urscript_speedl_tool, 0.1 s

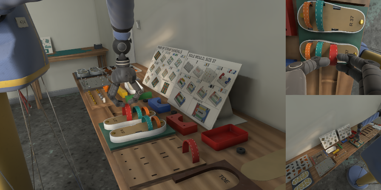R -113 386 1041, -4 100 -1, -93 -4 -35, 17, tips 0 -21 159, 15 18 160, -15 18 160. Base. Camera 474, -3 32 95, 100 9 0

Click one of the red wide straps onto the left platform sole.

speedl(in_tool([0.001, 0.005, -0.013, 0.00, 0.00, 0.00]), a=5)
rq_move(252)
set_thumb([0.000, 0.000, 0.000])
set_index([0.000, 0.000, 0.000])
set_middle([0.000, 0.000, 0.000])
set_base([0.000, 0.000, 0.00])
